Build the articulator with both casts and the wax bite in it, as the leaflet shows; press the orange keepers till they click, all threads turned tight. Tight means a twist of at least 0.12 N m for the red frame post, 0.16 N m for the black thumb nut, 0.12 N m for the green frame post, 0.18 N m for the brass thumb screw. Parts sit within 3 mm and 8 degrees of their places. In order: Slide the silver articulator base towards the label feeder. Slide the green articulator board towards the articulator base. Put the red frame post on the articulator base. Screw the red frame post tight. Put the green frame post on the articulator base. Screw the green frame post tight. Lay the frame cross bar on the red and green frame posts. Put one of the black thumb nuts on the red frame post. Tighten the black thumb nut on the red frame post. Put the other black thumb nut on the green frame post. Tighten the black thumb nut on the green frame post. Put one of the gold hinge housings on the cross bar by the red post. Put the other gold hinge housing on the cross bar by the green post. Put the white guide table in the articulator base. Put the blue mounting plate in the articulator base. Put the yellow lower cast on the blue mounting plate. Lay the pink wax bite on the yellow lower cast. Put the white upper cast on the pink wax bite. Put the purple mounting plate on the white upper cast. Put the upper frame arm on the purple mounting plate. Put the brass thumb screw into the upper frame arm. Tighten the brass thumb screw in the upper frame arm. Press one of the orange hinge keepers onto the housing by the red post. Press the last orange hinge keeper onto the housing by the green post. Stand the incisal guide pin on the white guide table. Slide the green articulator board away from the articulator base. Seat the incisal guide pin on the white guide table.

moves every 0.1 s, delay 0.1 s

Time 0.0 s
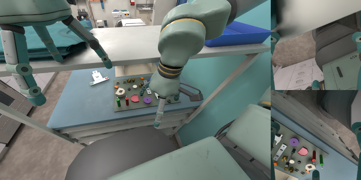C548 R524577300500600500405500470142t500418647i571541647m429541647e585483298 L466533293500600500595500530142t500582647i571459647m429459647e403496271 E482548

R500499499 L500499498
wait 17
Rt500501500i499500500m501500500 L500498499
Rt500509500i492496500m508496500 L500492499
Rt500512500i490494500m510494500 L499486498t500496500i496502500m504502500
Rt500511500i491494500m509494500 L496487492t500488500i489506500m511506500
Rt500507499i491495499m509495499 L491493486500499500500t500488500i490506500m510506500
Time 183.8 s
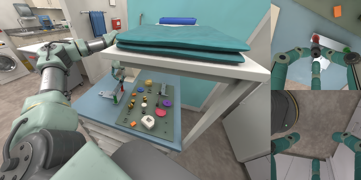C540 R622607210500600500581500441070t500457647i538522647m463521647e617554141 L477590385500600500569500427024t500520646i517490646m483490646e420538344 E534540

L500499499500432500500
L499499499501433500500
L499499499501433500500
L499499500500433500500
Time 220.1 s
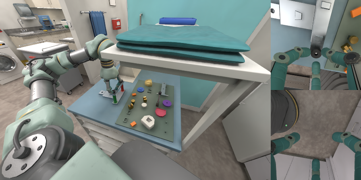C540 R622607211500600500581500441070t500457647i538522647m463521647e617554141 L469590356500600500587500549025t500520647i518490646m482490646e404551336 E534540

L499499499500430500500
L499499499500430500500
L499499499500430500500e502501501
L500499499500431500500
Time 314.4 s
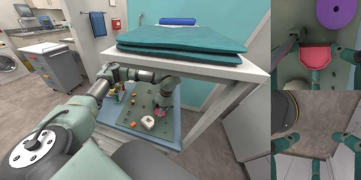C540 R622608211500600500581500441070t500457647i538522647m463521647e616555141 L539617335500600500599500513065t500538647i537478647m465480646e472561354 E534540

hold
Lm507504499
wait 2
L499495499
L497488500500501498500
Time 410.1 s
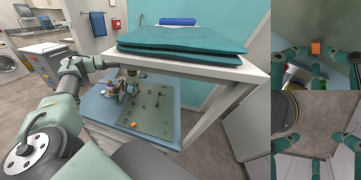C540 R622609210500600500581500441070t500457647i538522647m463521647e616554140 L498611372501600500575500433036t500526647i523487646m478487647e430552350 E534540

hold
L500504500
L501510500
L500514500
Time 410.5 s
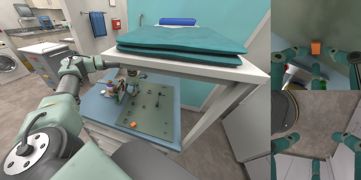C540 R622609210500600500581500441070t500457647i538522647m463521647e616554140 L498612372500600500575500433036t500526647i523487646m478487647e430552350 E534540

L500513500
L499508500500499500500
L499504500
hold
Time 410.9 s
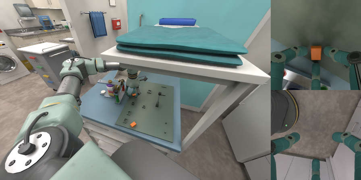C540 R622609210500600500581500441070t500457647i538522647m463521647e616554140 L498616373500600500575500434036t500526647i523487646m478487647e431554350 E534540

L499499499500500500500t500495500i497502500m504502500
L499499499t500488500i490506500m510506500
hold
Lt500497499i496502499m504502499
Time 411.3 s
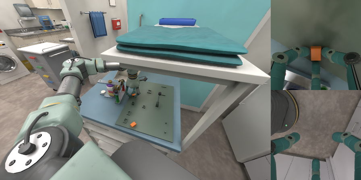C540 R622609210500600500581500441070t500457647i538522647m463521647e616554140 L498616373500600500575500434023t500518647i518490647m483490647e431555350 E534540

Lt500494496i492505495m507504495
Lt500489494i487509491m512507492
Lt500488494i486510491m513507492
Lt500493497i492507496m506503497
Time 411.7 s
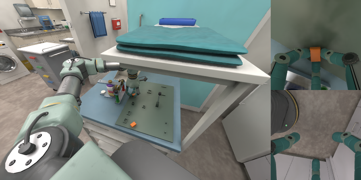C540 R622609210500600500581500441070t500457647i538522647m463521647e616554140 L498616373500600500575500434017t500517646i515490645m488494644e431555350 E534540

hold
Li492507496
Li492508495
hold
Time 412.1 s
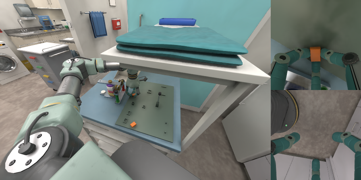C540 R622609210500600500581500441070t500457647i538522647m463521647e616554140 L498617373500600500575500434017t500517646i516490646m488493644e431555350 E534540

hold
L500492500
L500484501500501499500
L503474508499505495500
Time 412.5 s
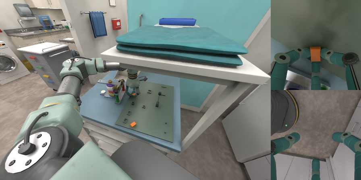C540 R622609210500600500581500441070t500457647i538522647m463521647e616554140 L498616373500600500575500434017t500517646i516490646m488493644e431554350 E534540

L506466518498510491500
L505459534497515490500
L500454545498518492500
L486451544500520497500
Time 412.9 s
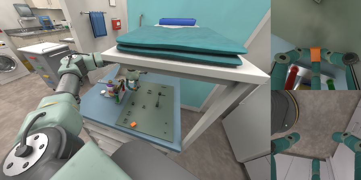C540 R622609210500600500581500441070t500457647i538522647m463521647e617554141 L500604380509600497566492426017t500517646i516490646m488493644e431551350 E534540

L470451534502521502500t500491496i491509495
L455452513504522506500t500490495i489510493m507504496
L446456494504521508500t500489494i488511492m509505495
L448466478504520507500t500488494i487511492m509506495
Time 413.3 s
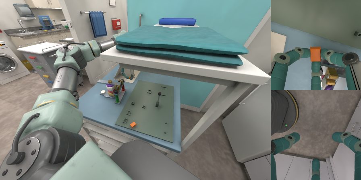C540 R622609210500600500581500441070t500457647i538522647m463521647e616554140 L490589390506600497547494412017t500517646i516491646m488493644e432541349 E534540

L456478471503517505500
L471495475502512503500
L484508484501507502500
L494511493t500490495i490510493m506504497
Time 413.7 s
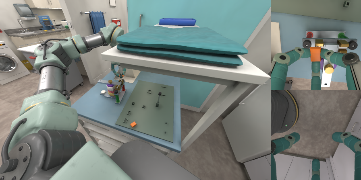C540 R622609211500600500581500441070t500457647i538522647m463521647e617554141 L477582382500600500530500405016t500517646i516491646m488494644e420536344 E534540

Lt500492497i492509495m504502499
hold
hold
Li492509495
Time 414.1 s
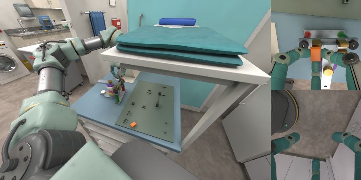C540 R622609210500600500581500441070t500457647i538522647m463521647e617554140 L476585381500600500528500404017t500517646i516491646m488493645e418538343 E534540

hold
L499500499499500498500
L499502499498501495500
L498504498498502494500
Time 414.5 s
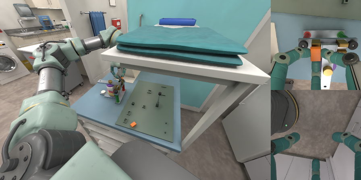C540 R622609210500600500581500441070t500457647i538522647m463521647e617554141 L476585381501600500528499404017t500518646i516491646m488493645e418538343 E534540

L498505499
L499505499
L499504499
L500504499
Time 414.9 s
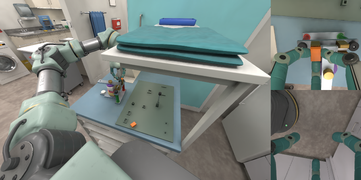C540 R622609210500600500581500441070t500457647i538522647m463521647e617554141 L476587381505600498527497404017t500518646i516491646m488493645e416540342 E534540

L500504499
L499504499
L499502499
Lt500490495i491510494m505504497
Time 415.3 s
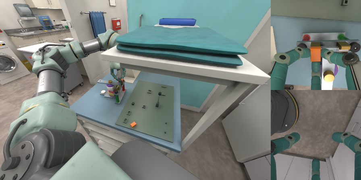C540 R622609211500600500581500441070t500457647i538522647m463521647e617554141 L476588381505600498527497404017t500517646i516491646m488493645e416541342 E534540

L499499500t500488494i488512493m507506496
Li488512492m508506495
L499499499t500488494
hold
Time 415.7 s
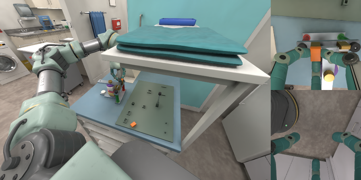C540 R622609211500600500581500441070t500457647i538522647m463521647e617554141 L476588381505600498527497404016t500517646i516491645m489494644e416541342 E534540

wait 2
Lt500489495i490511494m504504498
Lt500490495i491510494m503503498
L500501499i490510494
L500503499m504503498
L500505499t500489495
L499507499t500488495i488512493m506505497
